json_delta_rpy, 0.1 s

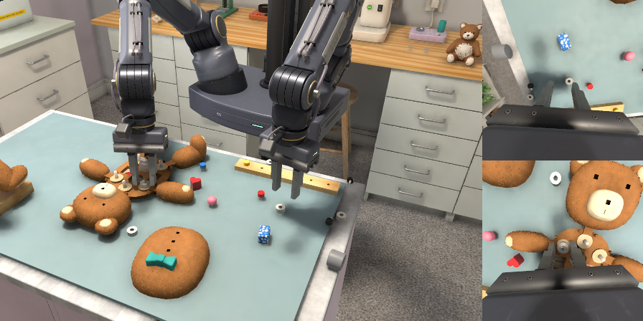R 585 -7 52, 18 10 -98, 48 -88 0, 28. L 493 304 92, 0 0 -100, -11 -99 0, 35. Base. Camera 1127 583 625, -71 -43 -56, -52 85 0

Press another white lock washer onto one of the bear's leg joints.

{"right": {"position": {"x": -2.0, "y": -2.8, "z": 12.6}, "rotation": {"roll": 0.0, "pitch": 0.3, "yaw": -0.7}, "grip": 0.30}, "left": {"position": {"x": -4.8, "y": -4.8, "z": -13.0}}}
